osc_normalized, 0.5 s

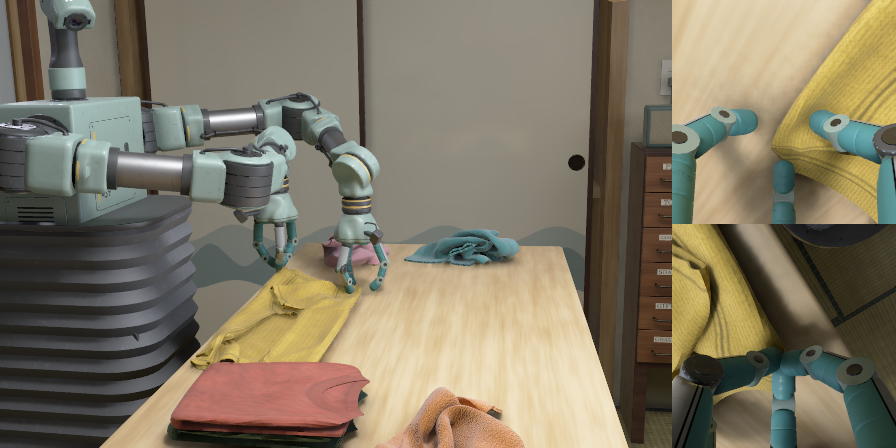R 360 184 878, 0 0 -100, -43 91 0, 0, tips 0 -10 144, 5 2 142, -6 3 143. L 527 190 836, 0 -1 -100, -42 -91 1, 45, tips 0 30 146, 27 -16 147, -26 -15 146. Base. Camera 811 -1388 1290, -20 96 -20, 98 20 -3

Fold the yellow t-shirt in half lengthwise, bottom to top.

[0.000, 0.000, 0.000, 0.000, 0.000, 0.000, 0.85, 0.000, 0.000, 0.000, 0.000, 0.000, 0.000, 0.000, 0.000, 0.000, 0.001, 0.001, -0.010, 0.000, 0.000, 0.000, 1.00, 0.000, -0.123, -0.046, -0.143, 0.086, -0.060, 0.144, 0.085, -0.060, 0.000, 0.000, 0.000]
